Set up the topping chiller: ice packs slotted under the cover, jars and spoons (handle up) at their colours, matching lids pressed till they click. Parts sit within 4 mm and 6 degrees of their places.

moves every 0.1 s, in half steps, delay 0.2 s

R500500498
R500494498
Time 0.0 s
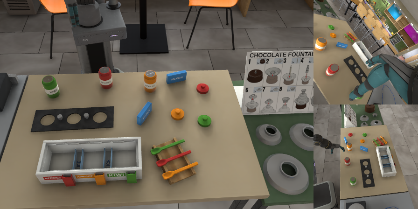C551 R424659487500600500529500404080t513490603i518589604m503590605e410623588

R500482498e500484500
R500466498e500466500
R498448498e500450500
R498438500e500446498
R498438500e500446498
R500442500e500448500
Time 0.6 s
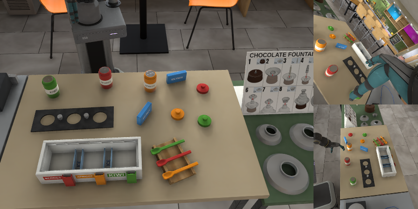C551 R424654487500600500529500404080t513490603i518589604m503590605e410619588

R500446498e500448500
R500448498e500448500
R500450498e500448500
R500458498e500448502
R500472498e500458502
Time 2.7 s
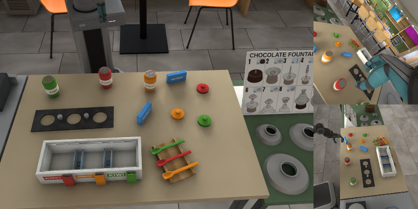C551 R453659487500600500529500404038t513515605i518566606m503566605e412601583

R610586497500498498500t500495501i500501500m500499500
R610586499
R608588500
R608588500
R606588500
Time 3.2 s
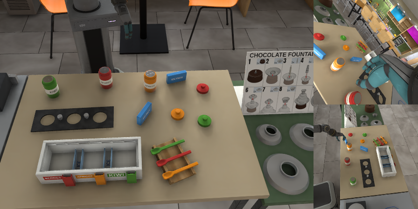C551 R477678487500600500530501405032t513517604i518562605m503562605e419603570

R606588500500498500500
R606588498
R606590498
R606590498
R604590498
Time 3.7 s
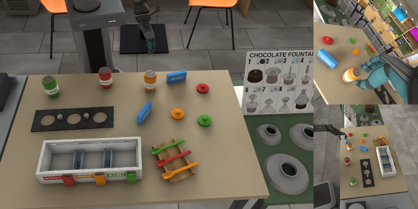C551 R500697487499600501531501405033t513517605i518562605m503562605e435613558

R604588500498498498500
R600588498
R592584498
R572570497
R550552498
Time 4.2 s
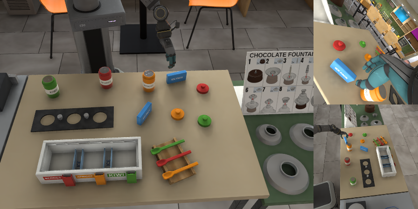C551 R522716487499600500532501405033t513517605i518562605m503562605e452631551

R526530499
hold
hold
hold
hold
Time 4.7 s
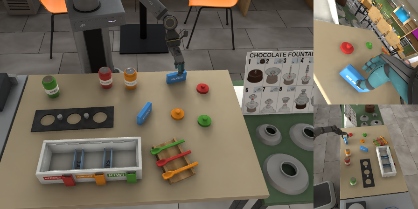C551 R531725487500600500532500405033t513517605i518562605m503562605e460646550

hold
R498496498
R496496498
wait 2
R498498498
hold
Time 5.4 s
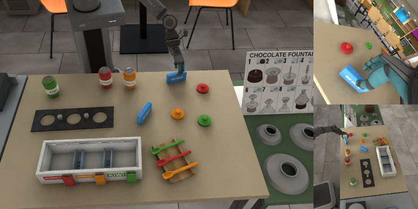C551 R531725487500600500532500405033t513517605i518562605m503562605e460645550

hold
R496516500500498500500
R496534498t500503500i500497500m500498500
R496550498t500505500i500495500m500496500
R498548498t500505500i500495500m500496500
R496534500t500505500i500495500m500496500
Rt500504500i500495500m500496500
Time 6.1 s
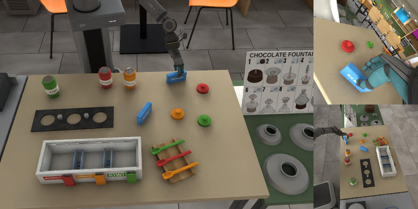C551 R531730486500600500533500405029t513519605i518560605m503561605e460648549

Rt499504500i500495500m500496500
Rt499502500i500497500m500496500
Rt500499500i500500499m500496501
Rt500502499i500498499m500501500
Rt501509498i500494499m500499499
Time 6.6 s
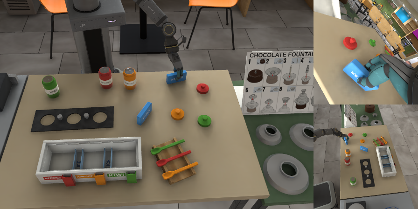C551 R530734487500600500533500406019t513523605i518554606m504555605e461650549

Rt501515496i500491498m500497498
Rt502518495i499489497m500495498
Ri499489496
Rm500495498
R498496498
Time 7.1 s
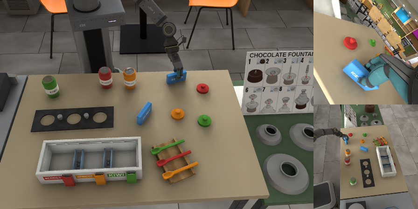C551 R530734487500600500533500406016t513525604i518553605m503554605e461650549

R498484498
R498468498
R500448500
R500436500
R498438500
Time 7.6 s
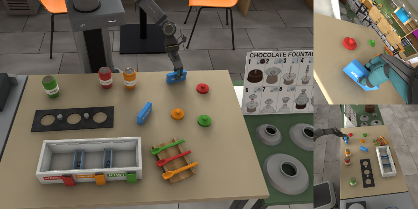C551 R530732486500600500533500405016t513525605i518553605m503554605e461649549

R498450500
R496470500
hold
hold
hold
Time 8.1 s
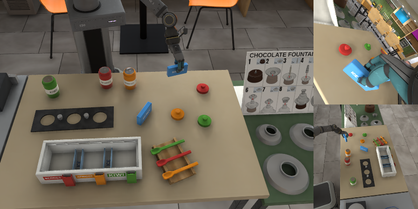C551 R531721487500600500533500406016t513525605i518553605m503554605e459643550

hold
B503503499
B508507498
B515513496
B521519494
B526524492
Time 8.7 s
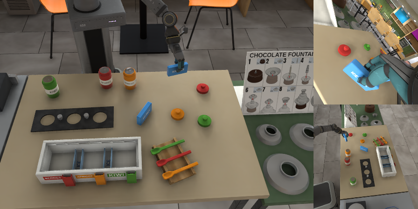C551 R531721486500600500532500405016t513525605i518553605m503554605e460643549

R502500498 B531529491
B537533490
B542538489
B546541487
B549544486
